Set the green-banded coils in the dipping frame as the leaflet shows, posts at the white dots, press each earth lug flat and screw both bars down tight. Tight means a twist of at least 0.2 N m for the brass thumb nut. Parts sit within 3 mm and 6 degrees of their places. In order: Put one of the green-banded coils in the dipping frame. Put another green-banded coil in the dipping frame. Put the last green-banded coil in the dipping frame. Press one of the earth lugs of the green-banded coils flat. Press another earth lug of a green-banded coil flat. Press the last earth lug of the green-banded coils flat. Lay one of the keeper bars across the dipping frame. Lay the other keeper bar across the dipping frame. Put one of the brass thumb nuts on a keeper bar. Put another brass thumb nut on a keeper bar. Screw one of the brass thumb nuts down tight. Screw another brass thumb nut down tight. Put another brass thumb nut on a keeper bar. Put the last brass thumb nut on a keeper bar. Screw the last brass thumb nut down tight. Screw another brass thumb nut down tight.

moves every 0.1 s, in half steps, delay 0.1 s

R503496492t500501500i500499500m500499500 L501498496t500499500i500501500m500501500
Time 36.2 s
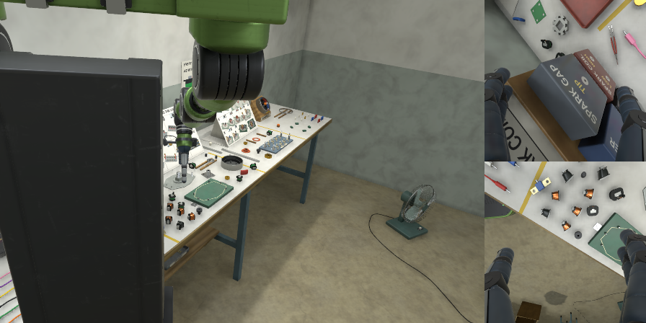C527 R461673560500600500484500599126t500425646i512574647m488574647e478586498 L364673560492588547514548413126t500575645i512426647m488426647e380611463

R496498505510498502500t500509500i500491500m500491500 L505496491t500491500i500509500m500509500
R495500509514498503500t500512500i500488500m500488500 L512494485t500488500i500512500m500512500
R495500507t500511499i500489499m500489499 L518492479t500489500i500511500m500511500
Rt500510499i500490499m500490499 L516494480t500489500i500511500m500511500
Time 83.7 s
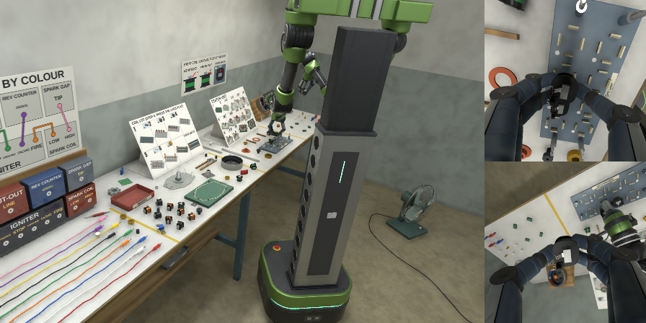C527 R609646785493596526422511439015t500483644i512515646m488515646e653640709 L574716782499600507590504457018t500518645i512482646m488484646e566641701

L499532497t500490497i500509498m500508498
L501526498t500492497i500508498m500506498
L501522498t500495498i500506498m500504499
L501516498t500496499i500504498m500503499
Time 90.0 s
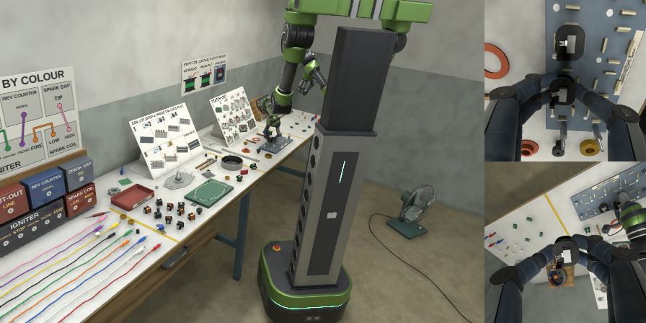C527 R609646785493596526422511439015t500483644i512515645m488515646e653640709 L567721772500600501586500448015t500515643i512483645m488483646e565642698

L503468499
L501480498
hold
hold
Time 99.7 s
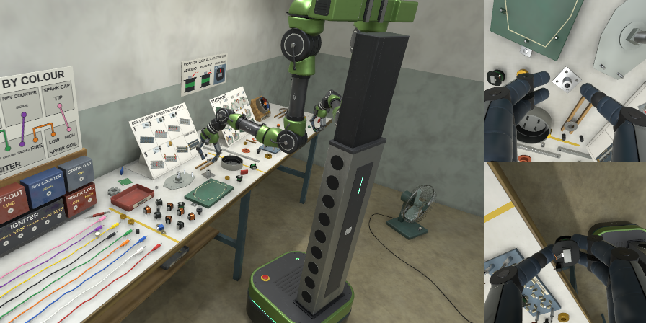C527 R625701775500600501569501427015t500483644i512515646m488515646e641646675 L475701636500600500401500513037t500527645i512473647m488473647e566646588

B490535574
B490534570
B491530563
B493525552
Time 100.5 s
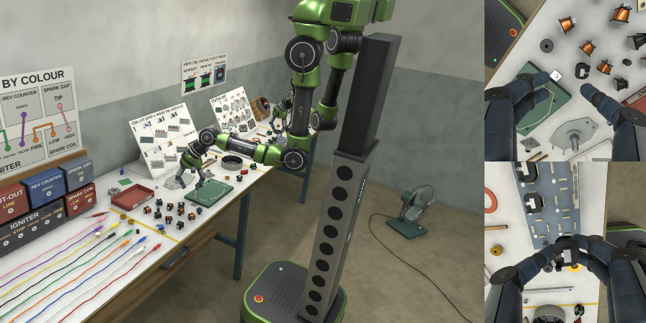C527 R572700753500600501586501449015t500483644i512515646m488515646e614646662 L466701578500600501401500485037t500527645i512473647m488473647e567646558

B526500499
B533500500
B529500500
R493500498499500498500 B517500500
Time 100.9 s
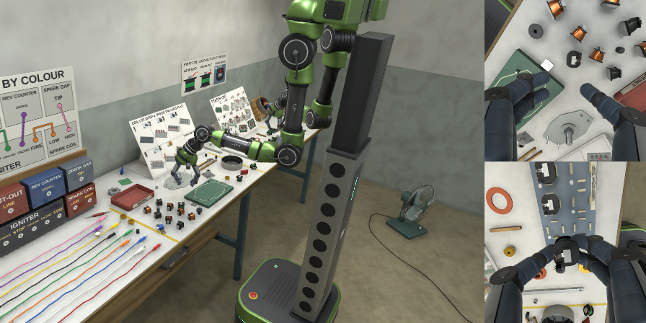C527 R564701760499600501586501449015t500483644i512515646m488515646e607646667 L458700585500600500401500486037t500527645i512473647m488473647e559646562

hold
hold
hold
hold
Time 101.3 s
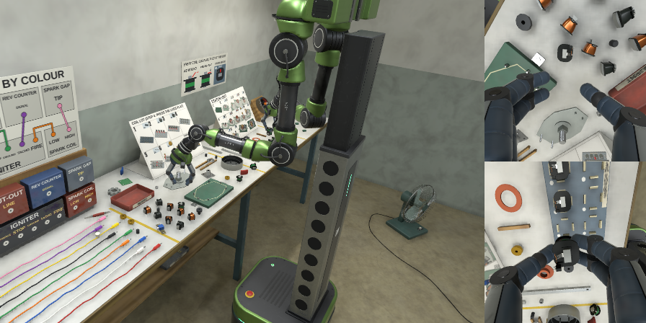C527 R562700760500600501586501449015t500483644i512515646m488515646e603646669 L455700586500600500401500486037t500527645i512473647m488473647e556646564

hold
hold
hold
hold
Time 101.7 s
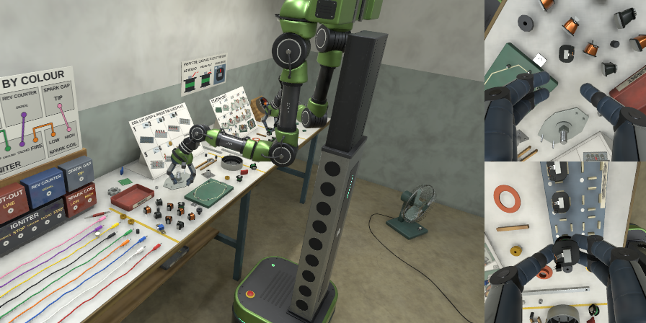C527 R561701761500600500586500449015t500483644i512515646m488515646e603646669 L455701586500600500401500486037t500527645i512473647m488473647e556646565

hold
hold
hold
hold
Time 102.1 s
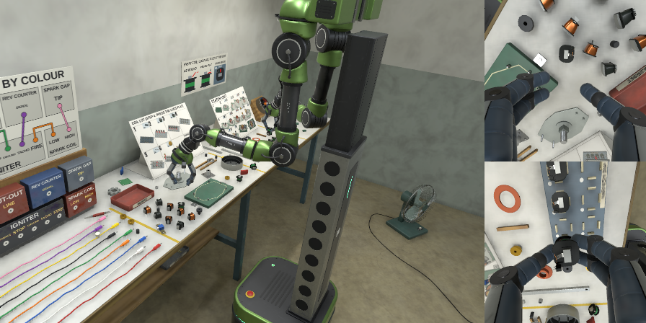C527 R562701761500600501586501449015t500483644i512515646m488515646e603646669 L456701586500600500401500486037t500527645i512473647m488473647e556646565

hold
R503510501499502498500 L499510498
R508522499499502496500 L502522493500498500500
R511536502498504494500 L501534491
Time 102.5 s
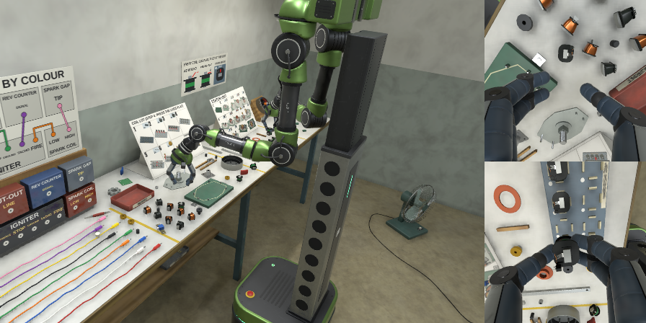C527 R562702761500600500586500449015t500483644i512515646m488515646e603646669 L455701586500600500401500486037t500527645i512473647m488473647e556646565

R511542502498504494500 L501540491500496500500
R510544505498504494500 L499540492
R510538503 L500534494
R507526502499502496500 L499522496500498500500
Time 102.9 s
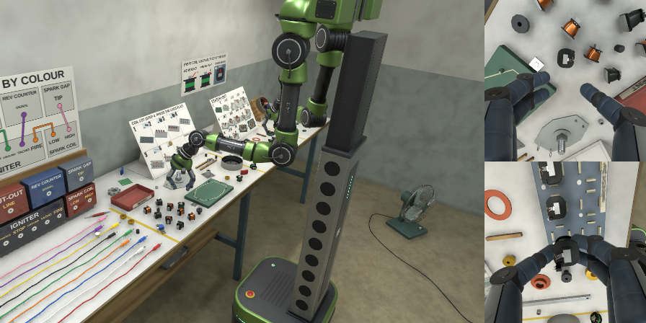C527 R563709762504600499585496447015t500483644i512515646m488515646e603646671 L455708585500600500401500484037t500527645i512473647m488473647e555646565

L501512496
hold
hold
hold
L502500499
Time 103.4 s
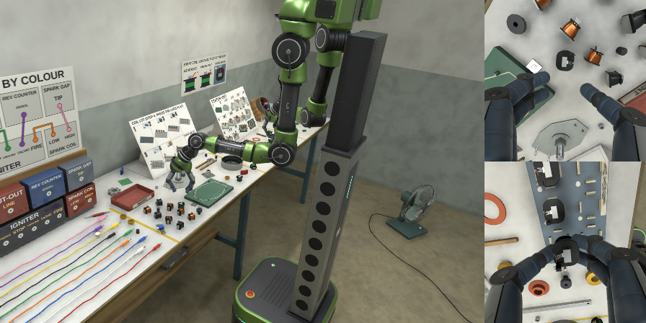C527 R564711762505600498584495446015t500483644i512515646m488515646e603646671 L455710585500600500401500483037t500527645i512473647m488473647e555646565

R499500498
R497504499
R495510498500498500500
R490520495
R485530493498496501500
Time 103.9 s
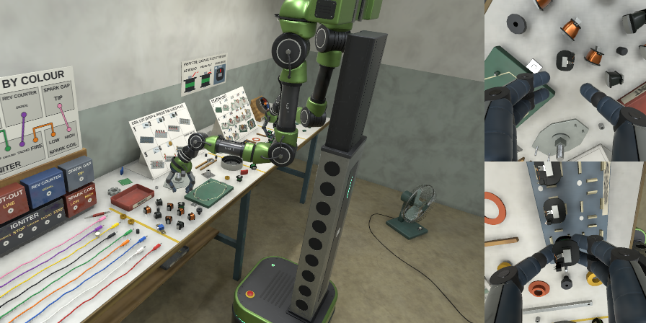C527 R563712762505600498584495447015t500483644i512515646m488515646e603646672 L455710585500600500401500483037t500527645i512473647m488473647e555646565

R483538493
R483540495499496503500
R487538494
R492534494
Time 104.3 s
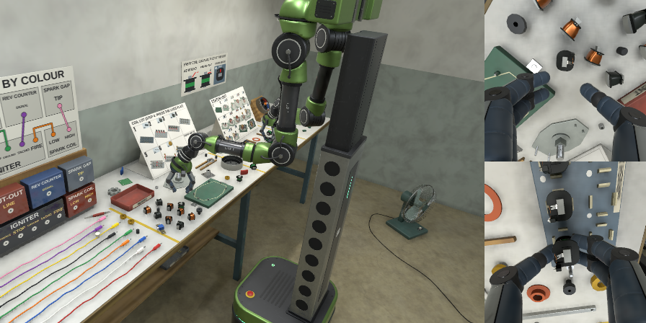C527 R561718761504600498585495448015t500483644i512515646m488515646e602646673 L455710585500600500401500483037t500527645i512473647m488473647e555646565

R497528497
R499522498
R502516499
R502510499
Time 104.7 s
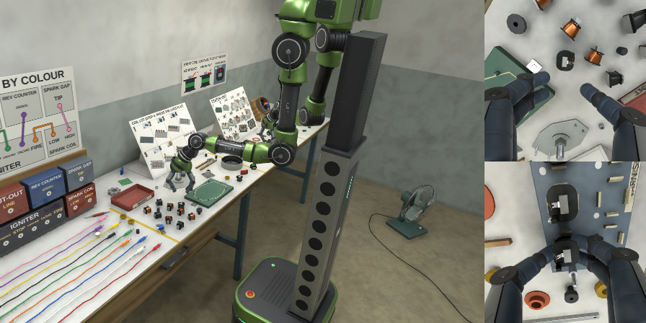C527 R560722761504600497586495449015t500483644i512515646m488515646e601646674 L455710585500600500401500483037t500527645i512473647m488473647e555646565

hold
hold
hold
Rt500507498i500494498m500494498 L499498498501488502500
Rt500502499i500498499m500498499 L501498497501470502500
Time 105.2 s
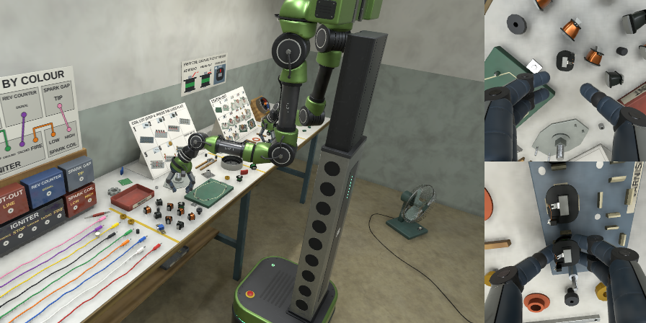C527 R560723761504600498586496449015t500483644i512515646m488515646e601645674 L455710585500600500401500483037t500527645i512473647m488473647e555646565

Rt500499500i500501500m500501500 L501498497500442500500
Rt500498500i500502500m500502500 L501500497500416500500
R499498498t500496500i500503500m500503500 L501500497500394500500
Rt500496500i500504500m500504500 L501498496500378500500
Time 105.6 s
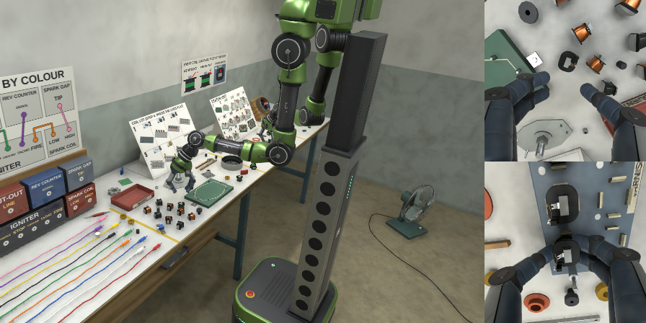C527 R560723761504600498586496449018t500481644i512517646m488517646e601645674 L455710584500600501411501454037t500527645i512473647m488473647e553646565

R501494497t500491501i500510501m500510501 L501496496498368501500
R502488499t500493501i500511501m500511501 L501496496498364501500
R504474499i500511501m500511501 L501496496497362499500
R501456497500498500500i500505500m500504500 L499498496500364500500
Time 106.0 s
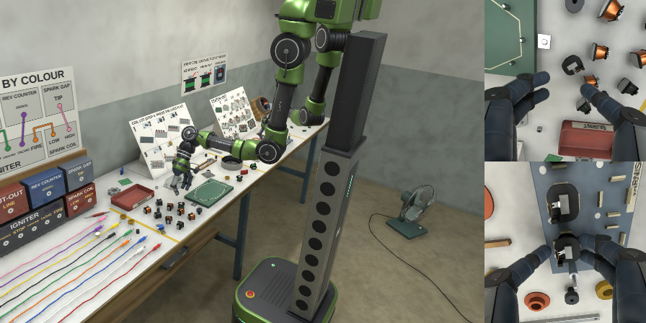C527 R560722761504600498586495449036t500473645i512526647m488526647e601646674 L455710584499600501461501408037t500527645i512473647m488473647e544646568

R499442492500488500500i500499500m500499500 L489498498504368505500
R494434483500474500500 L477498500511372513500
R485438469498448501500 L458498502519376523500
R478448455496422501500 L446498504527378533500
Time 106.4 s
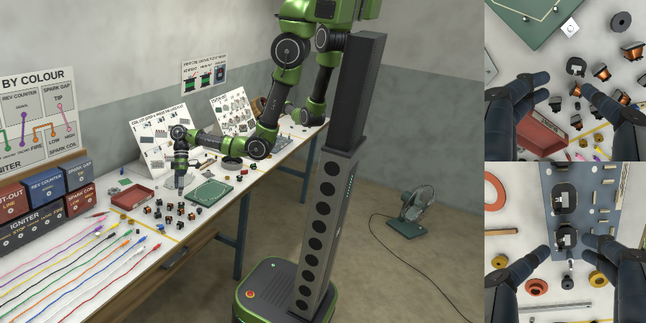C527 R559713759504600498591495459037t500473645i512527647m488527647e602646672 L452710584492600503538506408037t500527645i512473647m488473647e531645572

R468460441494396502500 L446498502531374533500
R463472432495380504500 L452496502534370528500
R460478429495370504500 L468496499535364519500
R459482426494364506500 L483498495534362507500
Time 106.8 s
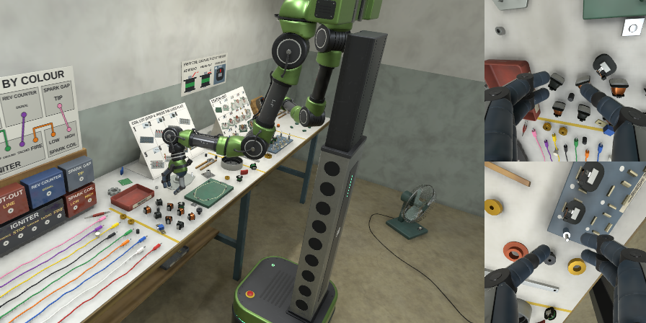C527 R555708751505600499600495507037t500473645i512527647m488527647e602646673 L444710585473596507580526446037t500527645i512473647m488473647e529644571

R460484423493362505500 L501498491532362495500
R458484424496364506500 L517498489530362483500
R449486435506372506500 L536498487525364470500
R437488448519380512500 L552498486524368460500
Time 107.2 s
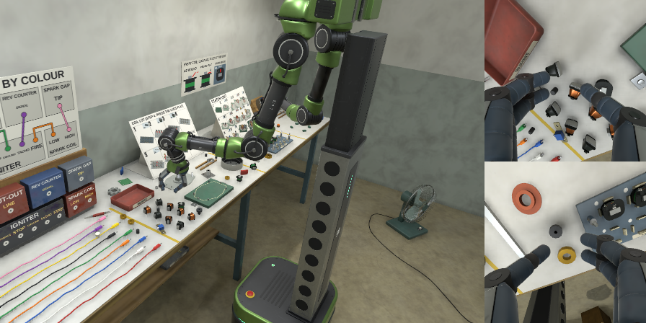C527 R548705740503600500570498572037t500473645i512527647m488527647e599645675 L444709584471596502594528519037t500527645i512473647m488473647e528644569

R424490459531384516500 L563498486518374455500
R417490464540384517500 L566500487514380457500
R416492460544378516500 L550500491511378466500
R418494455546374511500 L531500493508372480500
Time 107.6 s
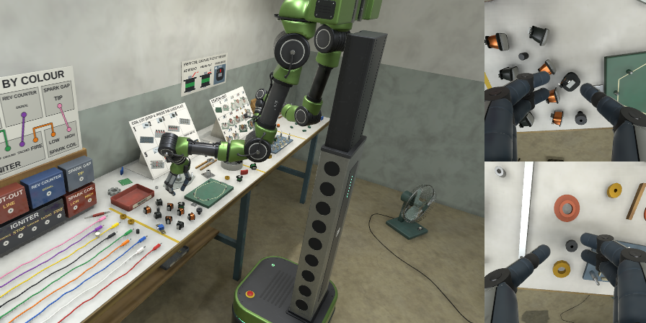C527 R536704734491598516514486598037t500473645i512527647m488527647e597645674 L453710582493600499563505577037t500527645i512473647m488473647e531645567

R426494448544368505500 L515498495506368492500
R436496440542366500500 L508498497503364497500
R448496432538364493500 L505498496503364501500
R458498424535362485500 L505498496503362501500
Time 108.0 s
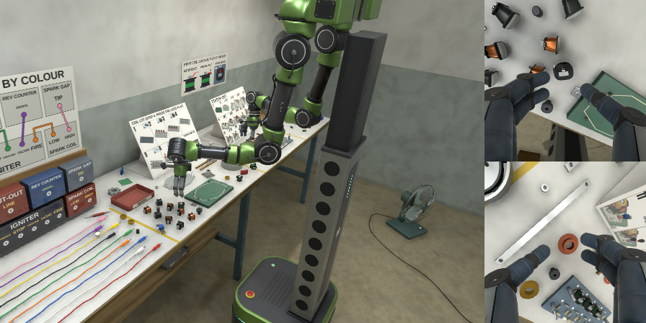C527 R524703726472592526450463578037t500473645i512527647m488527647e596646670 L455710581500600499498501600037t500527645i512473647m488473647e540646566

R468498418531362478500 L505498496501362502500
R477498411527362473500 L503498497501364502500
R488498402520364467500 L501500497501372502500
R498500394516366460500 L502500499499384504500
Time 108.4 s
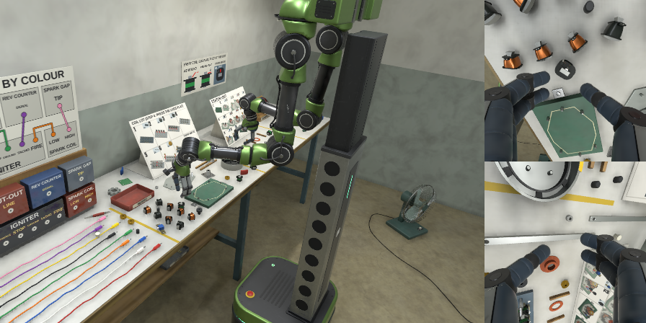C527 R518703711466593516407465508037t500473645i512527647m488527647e598646665 L456710581502600500425501567037t500527645i512473647m488473647e554646566

R511502390512370455500 L500498500499406504500
R521502386508374452500 L500496500499432504500
R531504385504380452500 L500496500501460504500
R538506387502384453500 L502498499501480502500
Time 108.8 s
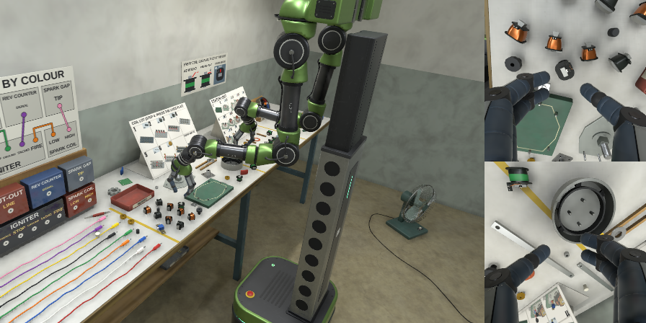C527 R520703696480598505415485450037t500473645i512527647m488527647e599646663 L456710581500600500405500531037t500527645i512473647m488473647e558646565

R530508394502384463500
R516508401501380474500
R499508407502374487500
R489510410500368494500
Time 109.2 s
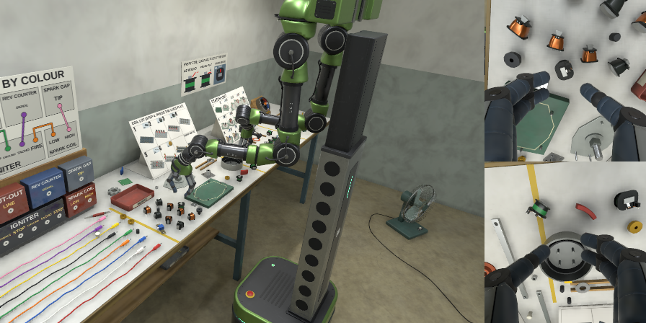C527 R524705679499600500459500409037t500473645i512527647m488527647e603646661 L456710580500600500403499526037t500527645i512473647m488473647e558646565

R484510412500366500500
R484514412498364501500
R481514411499364503500
R481514411499364503500
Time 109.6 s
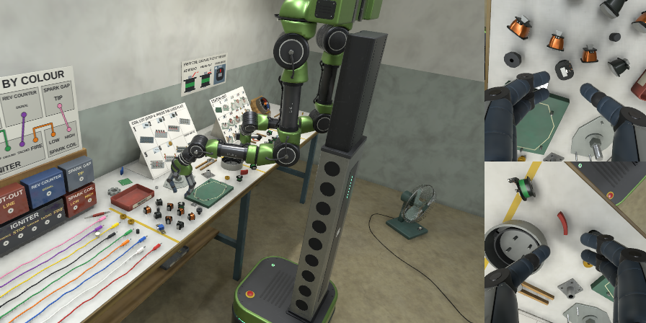C527 R521707664502600500539500408037t500473645i512527647m488527647e612646662 L456710580500600500403499526037t500527645i512473647m488473647e558646565

R483514417499372503500
R484512425497384503500
R489510440497410503500
R491506457497436503500
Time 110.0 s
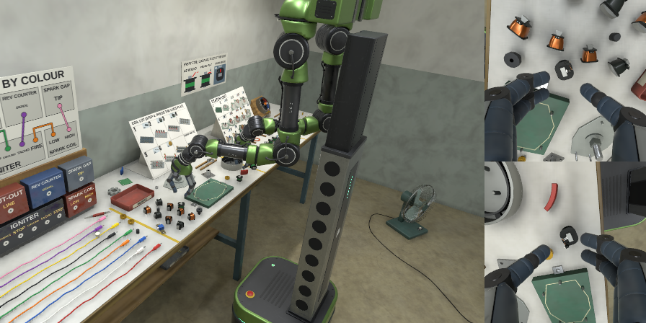C527 R519709653501600501583500445037t500473645i512527647m488527647e616646664 L456710580500600500403500526037t500527645i512473647m488473647e558646565

R495502474497462503500
hold
hold
hold
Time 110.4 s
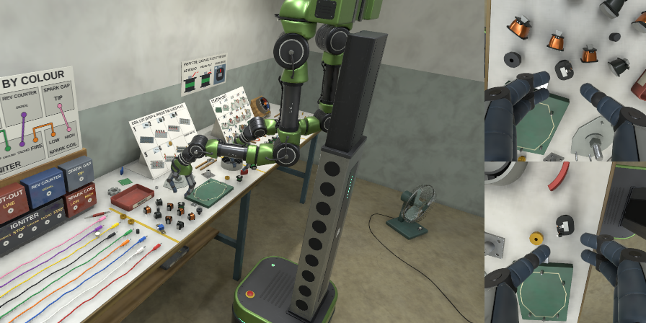C527 R518710649500600500593500464037t500473645i512527647m488527647e617646664 L456710580500600500403500526037t500527645i512473647m488473647e558646565

R502500499
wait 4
R503500501
hold
hold
R505506502 L502500499500512500500
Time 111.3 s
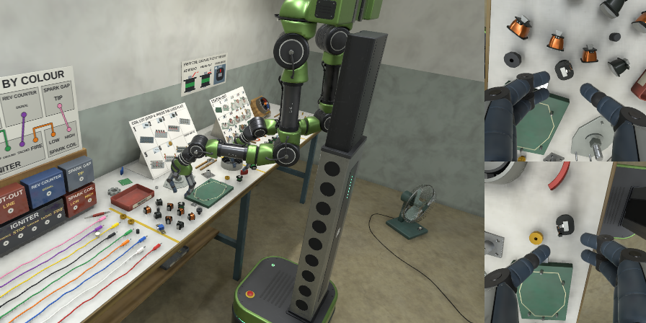C527 R518710649500600500594500465037t500473645i512527647m488527647e617646664 L456710580500600500403500526037t500527645i512473647m488473647e558646565

R506516506 L503500501500528500500
R508530510500498500500 L503498501500554500500
R508542512500496500500 L503498501500580500500
R507550513 L501498502500604500500
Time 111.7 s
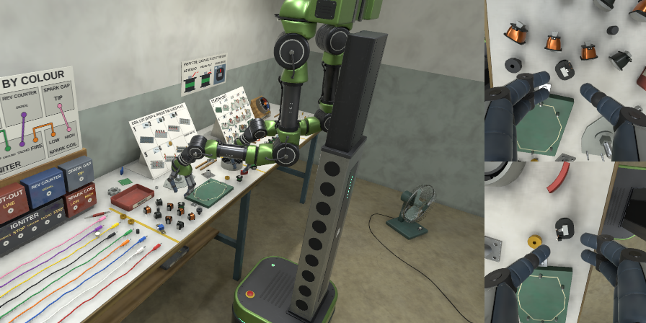C527 R518713650500600500594500465037t500473645i512527647m488527647e618646664 L456710581500600500409500542037t500527645i512473647m488473647e558646566

R508554512500496500500 L501498502500622500500
R505552509 L499496504501630502500
R504546505 L499496504503634501500
R503538503 L499496504503636501500
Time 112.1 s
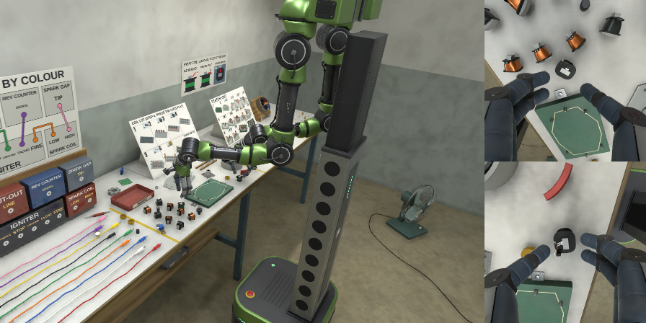C527 R519721651500600500594500467037t500473645i512527647m488527647e618646664 L456710581500600499451501587037t500527645i512473647m488473647e552646566

R503530501 L499496504502636499500
R503522501 L501496502502636499500
R502514499 L497496503500636500500
L483496506495630510500
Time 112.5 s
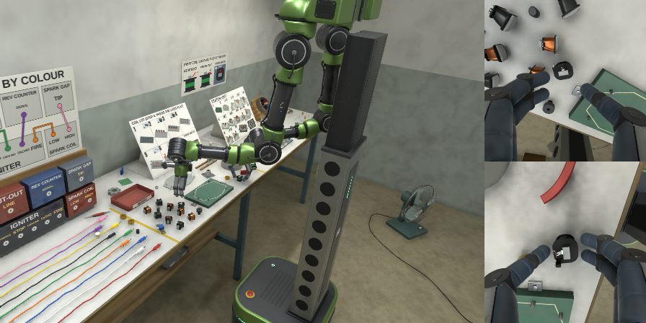C527 R519726652500600500594500467037t500473645i512527647m488527647e617646664 L456710581499600500522501598037t500527645i512473647m488473647e540646566

L465496508492622524500
L451498511489620536500
L445498513485622541500
L452498513481628541500
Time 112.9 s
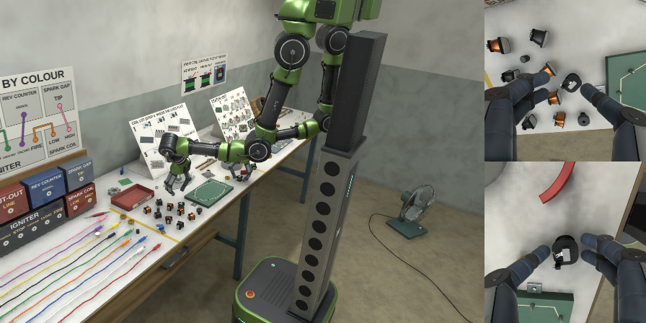C527 R519727651500600500594500467037t500473645i512527647m488527647e617646664 L450710582486599500577511563037t500527645i512473647m488473647e531645567

L462498513476632534500
L476496511473634525500
L491496510469636513500
L508496506468636501500
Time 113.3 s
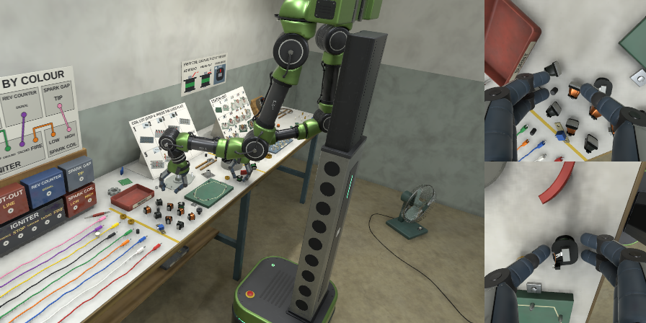C527 R519726651500600500594500467037t500473645i512527647m488527647e617646664 L443710584469595504595531497037t500527645i512473647m488473647e529644569

L525498504466636489500
L542498498466632476500
L556498495465628468500
L561498491468622465500
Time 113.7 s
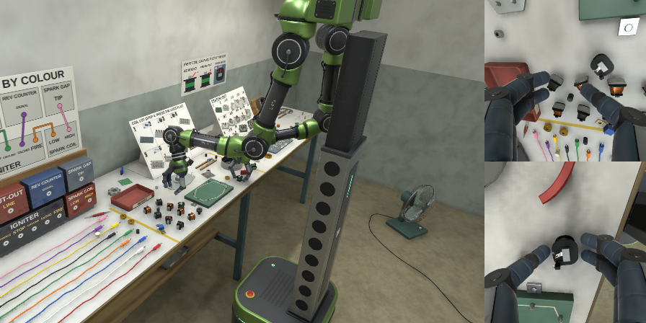C527 R519726651500600500594500467037t500473645i512527647m488527647e617646664 L448710585482598507563517424037t500527645i512473647m488473647e530644572

L559498492473618465500
L545498495480622475500
L527500497488626485500
L513498500494632494500
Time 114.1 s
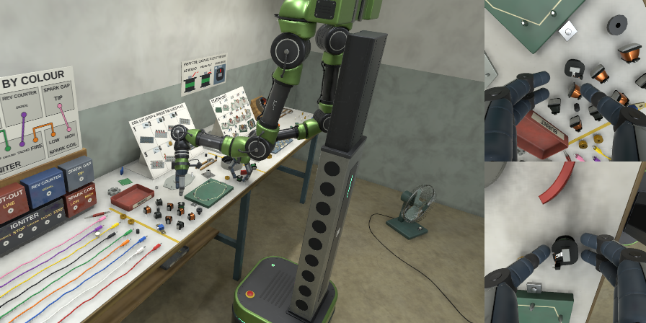C527 R519727652500600500594500467037t500473645i512527647m488527647e617646664 L455710584498600501513501401037t500527645i512473647m488473647e534645572

L506498500497634499500
L504498501498636501500
L505498502501636502500
L503500503501636502500
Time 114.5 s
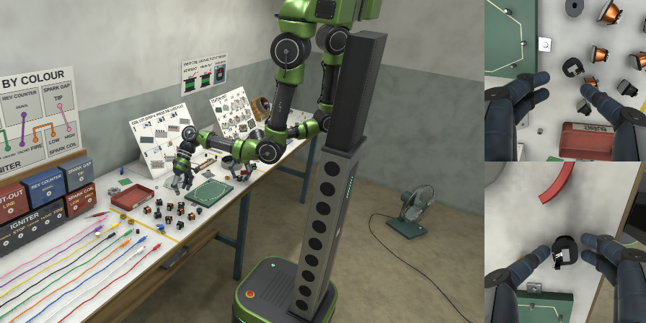C527 R519726652500600500594500467037t500473645i512527647m488527647e617646664 L456710584501600500444501417037t500527645i512473647m488473647e544646568

L503498503501632502500
L501498502501622504500
L501498502501608504500
L500498500501582504500
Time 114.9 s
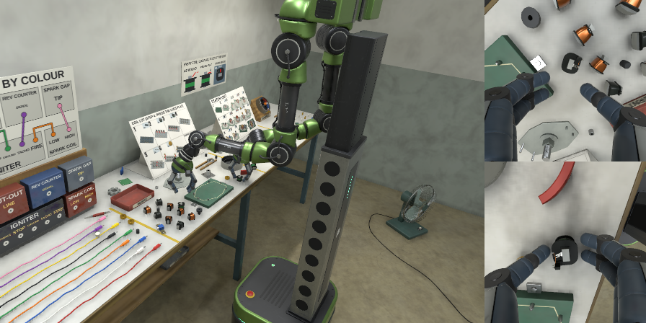C527 R519726652500600500594500467037t500473645i512527647m488527647e617646663 L456710585502600500404501472037t500527645i512473647m488473647e554646565

L500498500501556504500
L499498498501532502500
L502498499
hold
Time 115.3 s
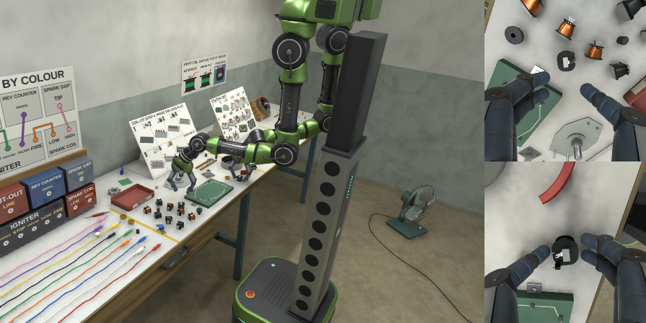C527 R519727652500600500594500467037t500473645i512527647m488527647e617646663 L456710585500600500400500503037t500527645i512473647m488473647e557646564

hold
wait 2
Rt500508500i500492500m500492500 L502506495
Rt500501500i500499500m500499500 L503516490
Rt500505499i500495499m500495499 L502530487
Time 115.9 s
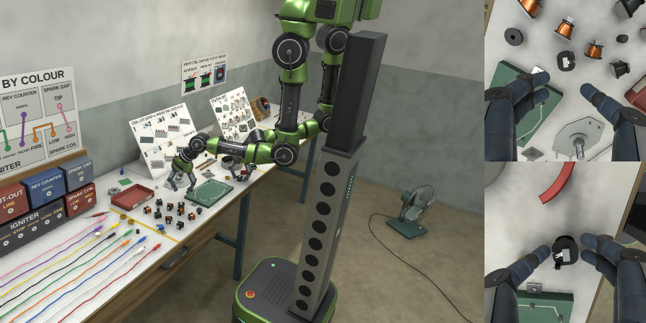C527 R519727652500600500594500467034t500474645i512525647m488525647e617646663 L456710585500600500400500504037t500527645i512473647m488473647e557646564

Rt500504500i500495500m500495500 L502542482501502502500
Ri500495500m500495500 L501550480
Rt500503501i500496501m500496501 L502554482
Rt500501500i500499500m500499500 L502552487
